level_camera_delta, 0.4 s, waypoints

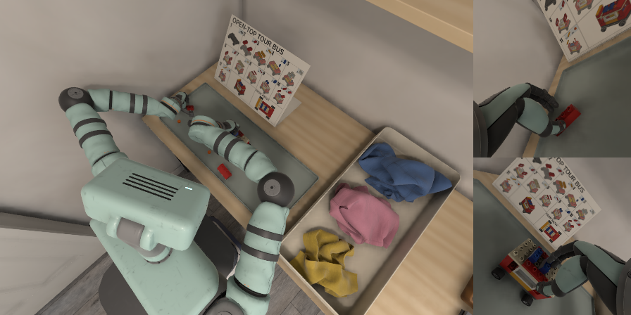R -64 758 414, 1 100 0, 74 0 68, 38, tips 13 14 105, 20 65 105, 5 65 106. L -276 857 636, 0 98 20, -3 20 -98, 25, tips 13 -21 104, 20 -58 105, 5 -58 105. Base. Camera 897, -4 92 39, 100 4 0

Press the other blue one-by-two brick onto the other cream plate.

R500510501500500500499t500499500i500500500m500500500 L500512500500500500500t500500500i500500500m500500500 B500500500
